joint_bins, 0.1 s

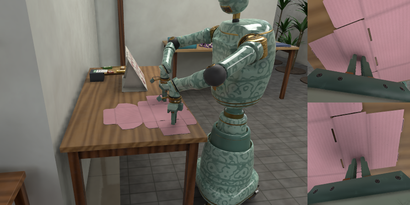R joints 82 34 -108 101 93 -79 86, 432 -149 15, 1 1 -100, 16 -99 0, 13. L joints 83 37 -109 102 94 -78 65, 434 173 15, 0 1 -100, -47 -89 -1, 14. Torso joints 325. Base. Camera 702 1339 641, -12 -91 -40, -99 13 1

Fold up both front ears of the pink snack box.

128 128 128 128 128 128 128 31 128 128 128 128 128 128 128 33 128 128 128 128
